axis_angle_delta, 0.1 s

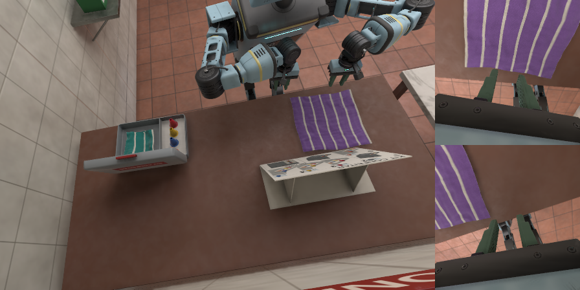R 363 -67 952, 0 0 -100, -23 -97 0, 34. L 422 165 951, 0 0 -100, -24 -97 0, 35. Base. Camera 981 -421 1816, -44 1 -90, 25 96 -11

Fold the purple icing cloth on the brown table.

right position: 0.0 -0.1 0.0; rotation: 0.92 -0.39 -0.01 0.1
left position: 0.0 -0.1 0.0; rotation: 1.00 -0.05 0.00 0.1
base: -0.7 2.0 2.0
